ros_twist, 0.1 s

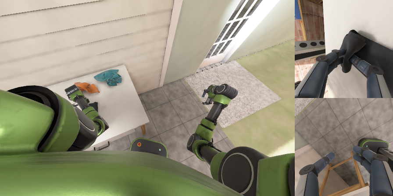R 561 -348 946, 0 0 -100, -99 -15 0, 45, tips 0 -32 145, 12 31 147, -12 31 147. L 254 549 848, -60 -45 -66, 54 39 -75, 7, tips 0 20 145, 12 -3 148, -12 -4 147. Base. Camera 97 16 1645, 47 11 -88, 22 -97 0

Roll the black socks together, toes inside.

right_twist: {linear: {x: 0.000, y: 0.000, z: 0.000}, angular: {x: 0.00, y: 0.00, z: 0.00}}
right_gripper: {position: 0.045}
right_thumb: {thumb_x: 0.000, thumb_y: 0.000, thumb_z: 0.000}
right_index: {index_x: 0.000, index_y: 0.000, index_z: 0.000}
right_middle: {middle_x: 0.000, middle_y: 0.000, middle_z: 0.000}
left_twist: {linear: {x: 0.009, y: 0.005, z: -0.009}, angular: {x: -0.08, y: 0.09, z: 0.09}}
left_gripper: {position: 0.000}
left_thumb: {thumb_x: 0.000, thumb_y: 0.000, thumb_z: 0.000}
left_index: {index_x: 0.000, index_y: 0.000, index_z: 0.000}
left_middle: {middle_x: 0.000, middle_y: 0.000, middle_z: 0.000}
cmd_vel: {linear: {x: 0.000, y: 0.000}, angular: {z: 0.00}}
